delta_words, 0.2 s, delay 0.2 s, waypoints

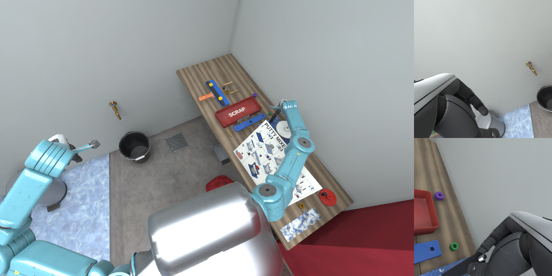R 522 962 706, 2 100 4, 43 -4 90, 6, tips 16 32 124, 16 60 126, 6 45 63. L -390 622 243, -3 100 2, 74 3 -67, 14, tips 15 -26 124, 15 -67 125, 7 -43 74. Base. Camera 1107, 7 88 46, 100 -8 0

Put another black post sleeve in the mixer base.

R down 17 ccw 1 close 6t501512497i502488496m500500500 L right 0 ccw 1 open 1t500500500i500500500m500500500 B500500500
